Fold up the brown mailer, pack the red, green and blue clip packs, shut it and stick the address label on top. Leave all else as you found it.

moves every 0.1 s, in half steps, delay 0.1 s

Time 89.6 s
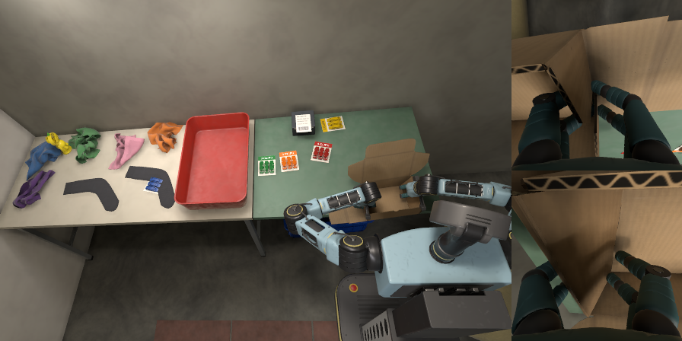C558 R626837411504593536400506494051t519464631i519531631m481521631r481464631e697783365 L572841402502597524400501505000t520498627i519485627m481493626r481507625e498787363

R510508498499496509500t500507500i500490499m500493498r500509499
R510504498498494516500t500506500i500492499m500492498r500508499
R513502499498492520500t500507500i500492499m500490498r500508499
R513500499498492522500t500507499i500491498m500488497r500509498
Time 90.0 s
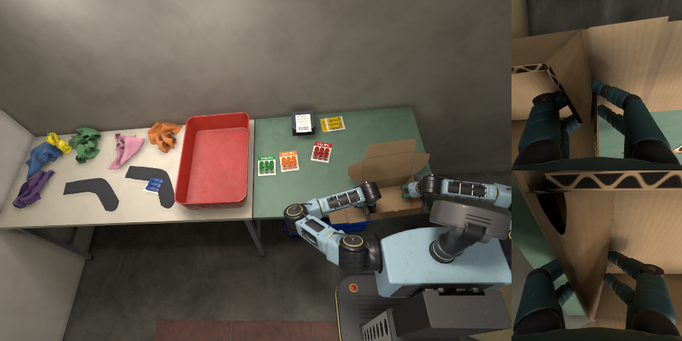C558 R628838411496594535400499491032t519473631i519521630m481516630r481475630e701782362 L572841402502597524400501505000t520498627i519485627m481493626r481507625e498787363

R511500500498492522500t500508499i500490498m500487497r500510498
R508498499500492520500t500508498i500490497m500486496r500510498
R506498500499494518500t500508498i500490497m500486495r500510498
R506498500499494518500t500508498i500491497m500486494r500509497
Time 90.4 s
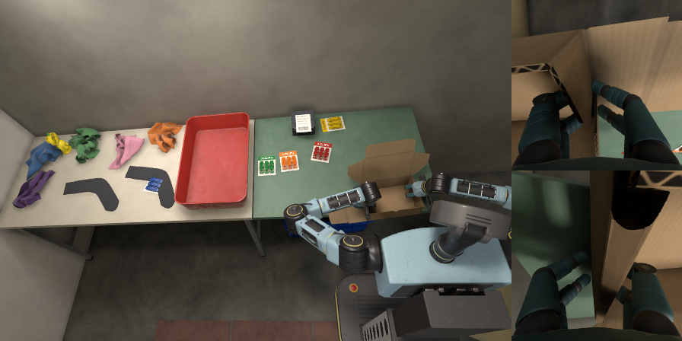C558 R628838411484593534402488487011t519482629i519510627m481508629r481486628e706781357 L572841402502597524400501505000t520498627i519485627m481493626r481507625e498787363

R504498500500496515500t500507498i500491497m500484493r500509497
R504498500501496513500t500505499i500491497m500483493r500510497
R506500500499496509500t500505499i500490496m500482492r500511497
Ri500488495m500480490r500512496
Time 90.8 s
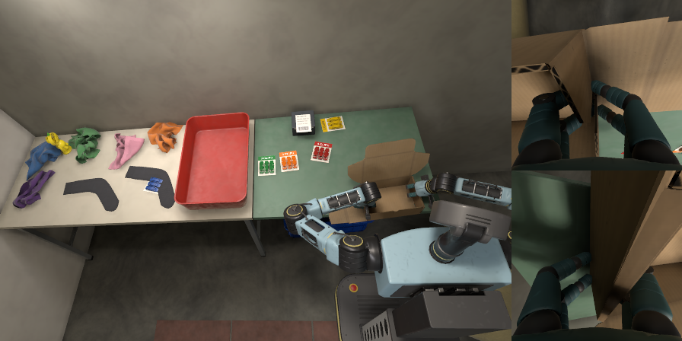C558 R629838411476591533403481484006t519487628i519509628m481507630r481487628e709781354 L572841402502597524400501505000t520498627i519485627m481493626r481507625e498787363

R504500500t500506498i500487494m500479489r500513495
R504500500501500502500i500485492m500478487r500514493
Rt500507497i500484492m500477486r500515493
Rt500508497i500484491m500476485r500516492
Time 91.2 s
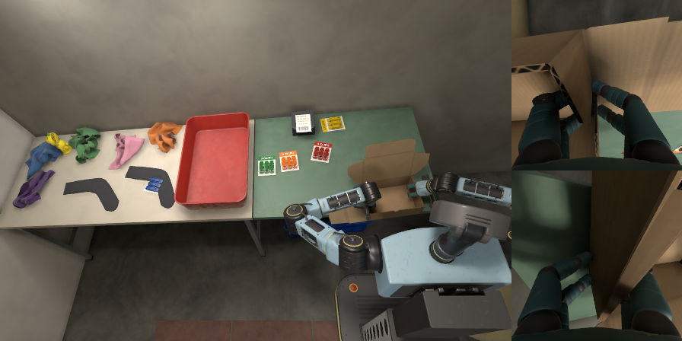C558 R629837411475591533404479483005t519487628i519508628m481507630r481487628e709780353 L572841402502597524400501505000t520498627i519485627m481493626r481507625e498787363

Rt500508496i500482490m500475484r500517491
Rt500509496i500481489m500474483r500518491
Ri500480488m500472482r500519490
R504500498501502497500t500507497i500484491m500478487r500515493
R502502499507506486500t500502499i500495497m500492496r500505498
R501502497513512475500t500499500i500501500m500501500r500499500 L498516496499500503500
R499500498524516468500t500501500i500499500m500499500r500500499 L497512499493500503500
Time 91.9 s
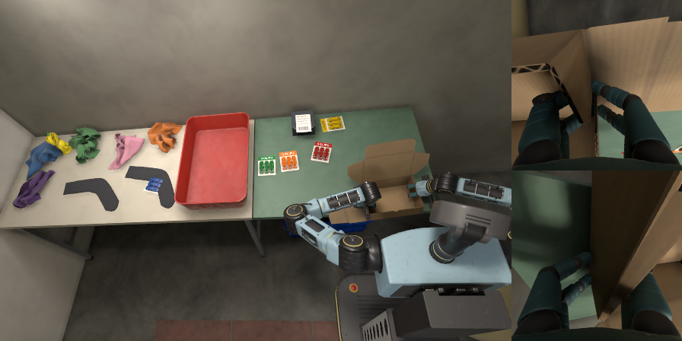C558 R629838411478591535403483485006t519487628i519509628m481508631r481487628e708781355 L572841402502597524400501505000t520498627i519485627m481493626r481507625e498787363

R499498498531516470500t500501500i500498500r500501500e463512535 L497508499486500504500
R497496499540512481500m500497499r500501500 L497504499482500503500
R499496498546508492500i500497499 L500502500482500503500
R500496500550504501500m500496498
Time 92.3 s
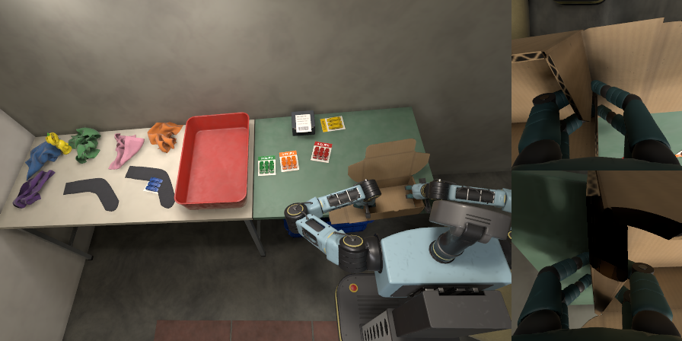C558 R629837412495586551400499491007t519487628i519510629m481511632r481487628e705783357 L572841402501599517400500505000t520499627i519485628m481493625r481507624e499787365

R499500498549500503500i500497499m500495498 L501502497
R499510498538500502500
R498520496522498502500i500497498m500494497
R498524496t500501499
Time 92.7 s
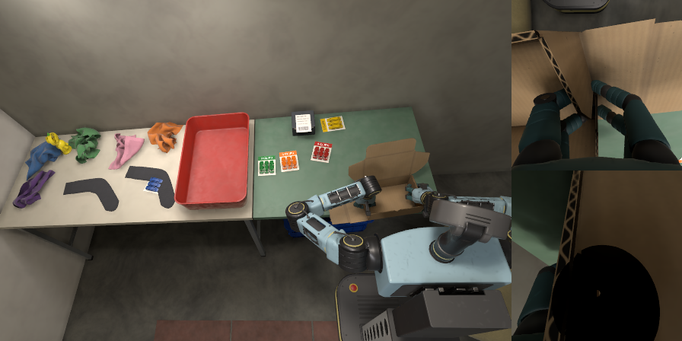C558 R629836413495572569400500492007t519487628i519509629m481510631r481487629e705786354 L572840403500599513400500505000t521499627i519485628m481493625r481507624e500787365

Ri500497498m500494497
Rt500502499i500497499r500502499
Rt500503499m500494498r500503499
Rt500496502i500504502m500497499r500497502
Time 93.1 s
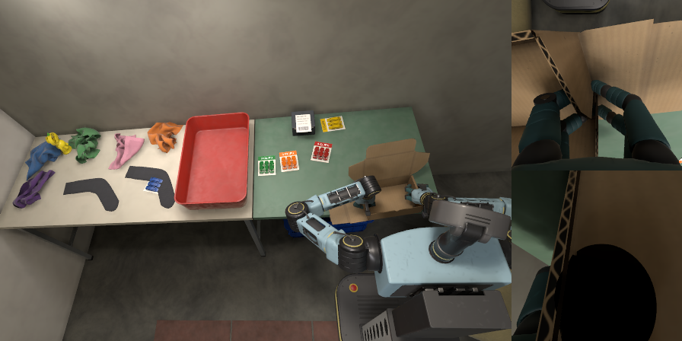C558 R629837413494573568400501491006t519486628i519508628m481508630r481486629e705786354 L572840402500599513400500505000t521499627i519485628m481493625r481507625e500787365

Rt500498502i500501501m500495498r500501501
Rt500502501i500496499m500490496r500507499
Rt500503499m500491496
R503518497t500502499i500497499m500493497r500506498
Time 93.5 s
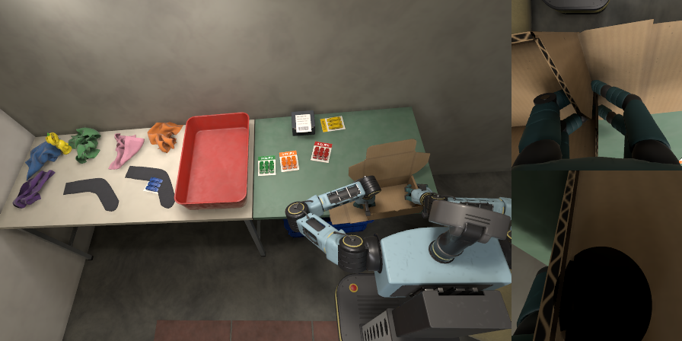C558 R629837413494573568400500491007t518484630i519508628m481507630r481485630e705786354 L572840402500599513400500505000t521499627i519485628m481493625r481507625e500787365

R503522497t500496500i500506501m500502499r500499499
R503524497t500489502i500517503m500516501r500489501
Rt500485502i500522503m500523501r500484501
R502512499512502502500i500518502m500520501r500486501
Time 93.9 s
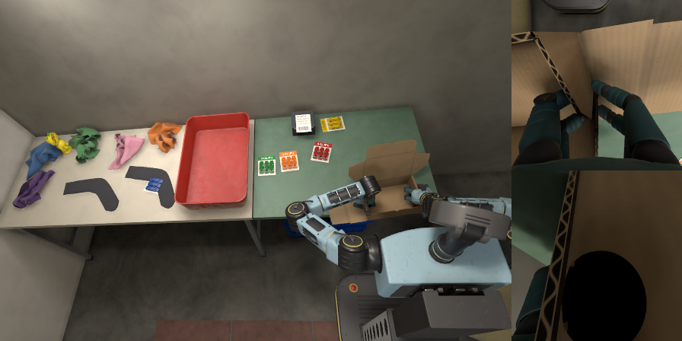C558 R629837412494574567400501491030t518475631i519521631m481519631r481477631e705786354 L572840402500599513400500505000t521499627i519485628m481493625r481507625e500787365

R503476501509502501500t500494500
R503442501503502501500
R501422502492500501500
R498422496476500499500
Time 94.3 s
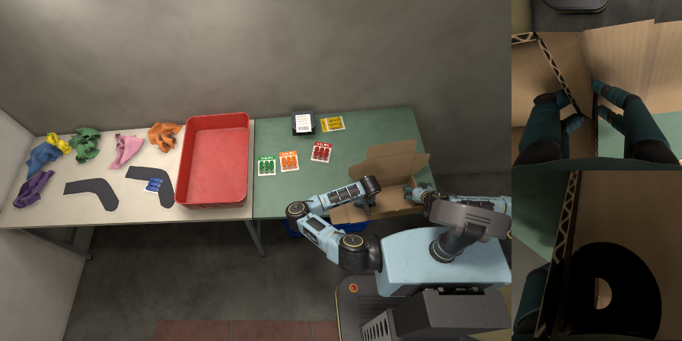C558 R629831413495575566400500492046t518469631i519531631m481531631r481469631e706784355 L572840402500599513400500505000t521499627i519485628m481493625r481507625e500787365

R498434494464500498500e486452540
R498442494457500496500
R498446494455500495500
R497450493457498496500
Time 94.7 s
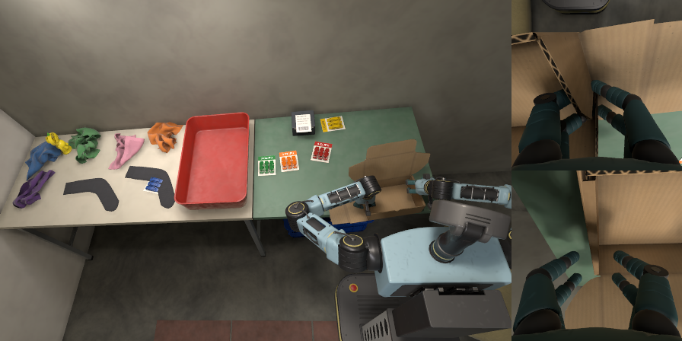C558 R629821412497587549400501492046t518469631i519531631m481531631r481469631e704777361 L572840402500599513400500505000t521499627i519485628m481493625r481507625e500787365

R497464493469498498500
hold
hold
hold
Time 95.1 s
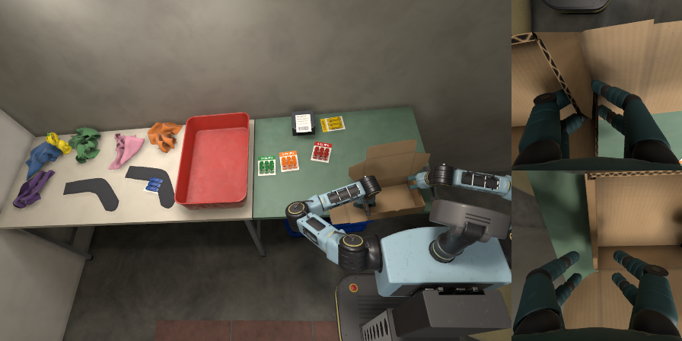C558 R629817411497593537400500491046t518469631i519531631m481531631r481469631e702774364 L572840403500599513400500505000t521499627i519485628m481493625r481507625e500787365

hold
R484502487487500499500t500498500i500502500m500502500r500498500 Lt500493496i500514494m500510495r500490495
R467500477473498498500t500486500i500514500m500514500r500486500 Lt500497499i500507498m500505498r500495498
R446500470460498497500t500477500i500523500m500523500r500477500 Lt500501500i500499500m500499500r500501500
R433504469455498495500 Lt500503500i500498500m500497500r500502500
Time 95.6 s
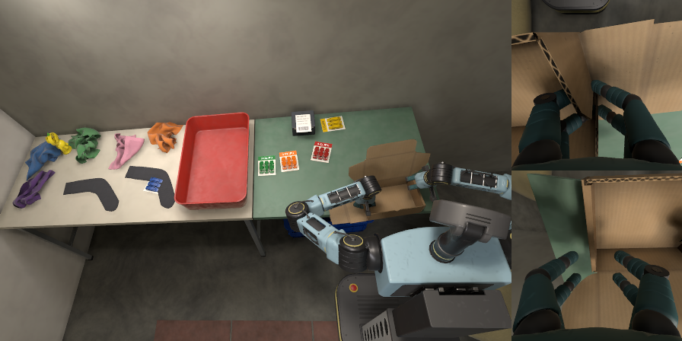C558 R625817409498596527400500491070t518456632i519542632m481542632r481458631e698775367 L572840402500599513400500505000t521499628i519484628m481492626r481508625e500787365

R420512470455498495500 Lt500504500i500496500m500496500r500504500
R414516475457498496500 Lt499519501i500485501m500484503r500517503
R434514482469498498500 Lt499532503i500474502m500471505r500530505
R460510488482500499500 L501502497497498499500t499528503i500480502m500476504r500525505
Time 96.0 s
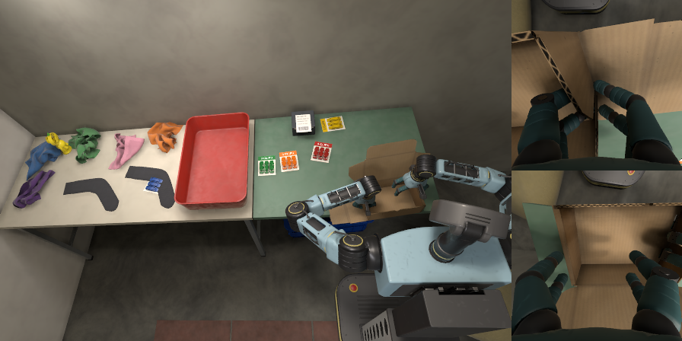C558 R614818405500600505400500490092t518446631i519553632m481554631r481447631e684776375 L572841403500599512400500505020t520512629i519476629m481483628r481517627e500787365

L504502494493492499500t499520501i500483501m500487502r500513503
L508502492487484499500t499514500m500495500r500504501
L510502492482478499500t499511500i500500501m500498500
L510494492480476500500t499505500i500506500r500501500
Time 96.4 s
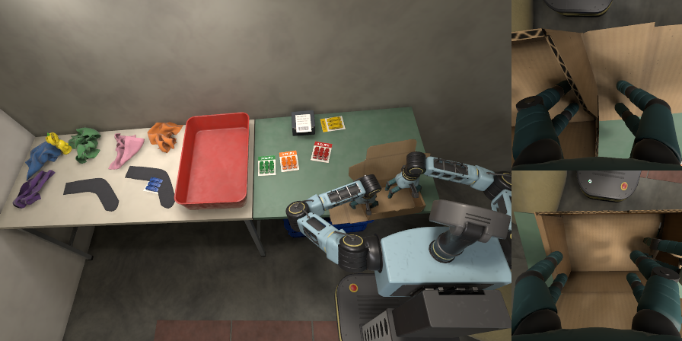C558 R611819404500600500400500490092t518446631i519554632m481554631r481446631e681777376 L572841402500600508400500500066t519539631i519456631m481464631r481536631e501788366

L502454490484482498500t500498500
L494414492491490495500t500496500i500504500
L484402492499496481500
L475416493504500468500
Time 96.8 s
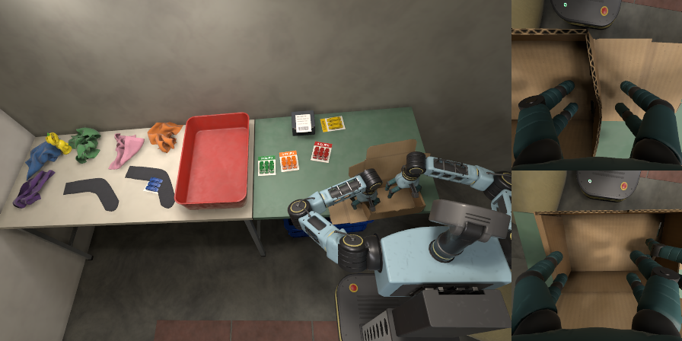C558 R611819405500600500400500490092t518446631i519554632m481554631r481446631e682777376 L573833401502600500401502490060t518539631i519462631m481464631r481536631e501785367

L471442493506500456500
L470462491505500450500t500499500
L473474492504500448500
L473482492504500448500
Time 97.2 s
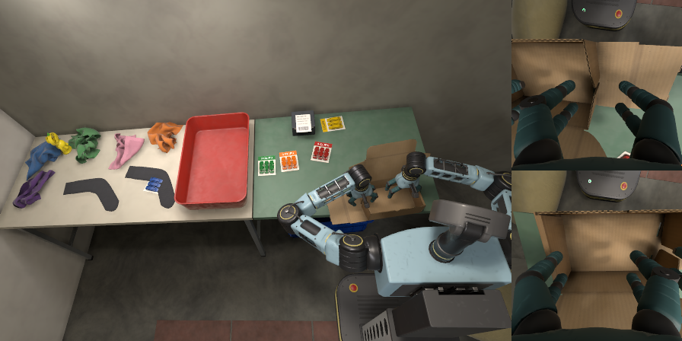C558 R611819404500600500400500490092t518446631i519554632m481554631r481446631e682777376 L569823400525597502404525490059t518538631i519463631m481464631r481537631e488781356

L473484492504500448500
L472486490506500448500
L473488487506500448500
R500508496 L474490485506500448500
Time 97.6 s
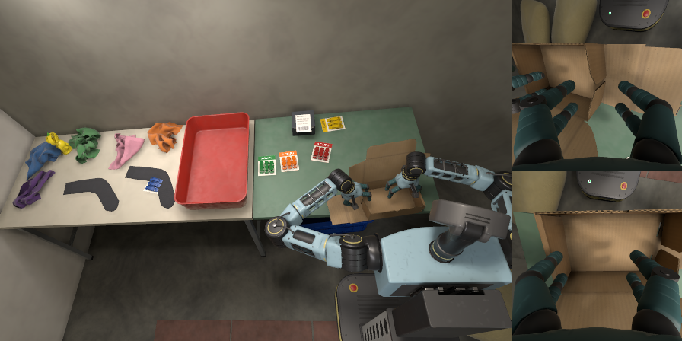C558 R611819405500600500400500490092t518446631i519554632m481554631r481446631e682777376 L565820399551586504415552491058t518537631i519463631m481463631r481537631e478775342

R501546497 L474494480506500448500
R503586497 L473498477507500449500
R503612497 L465506467507500449500
R503614497 L452512457505498450500
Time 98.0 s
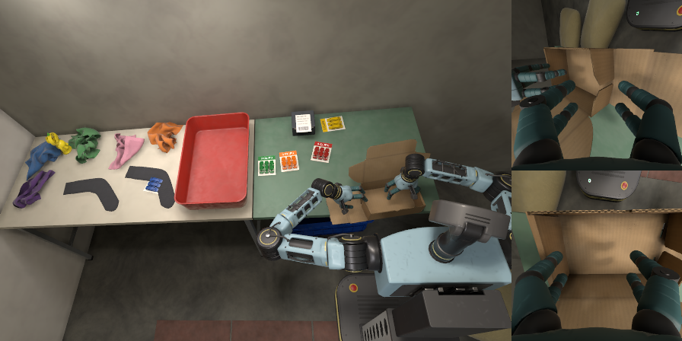C558 R610827405500600500400500490092t518445631i519554632m481554631r481446631e682781374 L562818396573568506433574493058t518537631i519463631m481463631r481537631e473766330

R502600495 L425522449505498459500
R500582496 L398528443505498470500
R502554495 L379532440e499440477
L378536441e500460480
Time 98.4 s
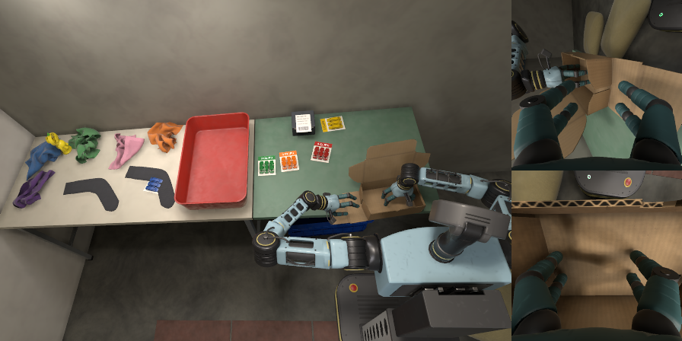C558 R610841404500600500400500490092t518445631i519554631m481554631r481446631e681785372 L547822388586550509450587494058t518537631i519463631m481463631r481537631e471751324

R503526497i500501500m500501500 L402556446e499502487
L432574452e497534499
Rt500501500 L464564465e496546502
Ri500502500e491502504 Le497538508
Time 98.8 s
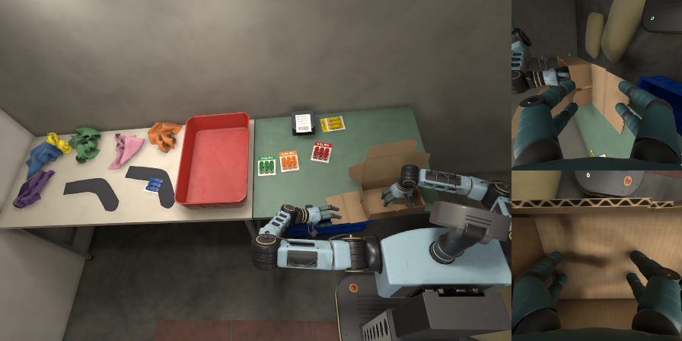C558 R610841404500600500400500490092t518445631i519554631m481554631r481446631e681786372 L534831381587549509452587495058t518537631i519463631m481463631r481537631e471750321

hold
Rm500502500
Rt500501501r500500501 L503504497
Ri500502500r500499501
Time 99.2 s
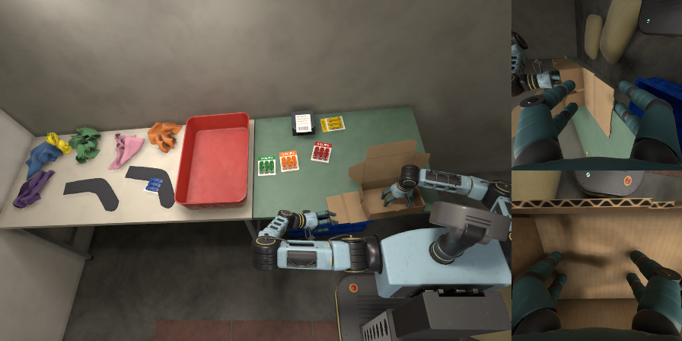C558 R610841404500600500400500490092t518445631i519554631m481554631r481446631e682785372 L533834379587548509452588495058t518537631i519463631m481463631r481537631e471751321

L506514500
L516538502
Ri500503500 L535548507
L562540509
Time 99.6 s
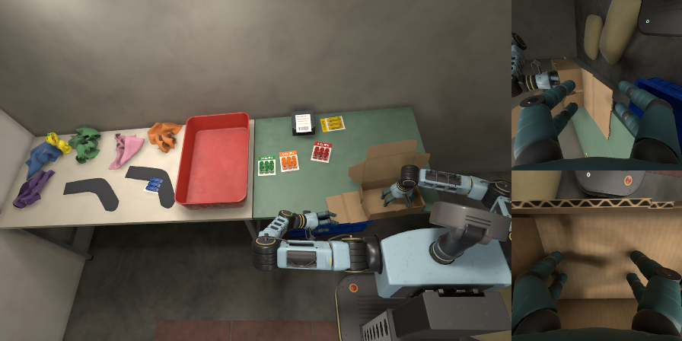C558 R610841404500600500400500490092t518445631i519554631m481554631r481446631e681785373 L534837379587548509452588495058t518537631i519463631m481463631r481537631e471755323

L568502508
Rm500503500 L554452504
L533414501
L522396502
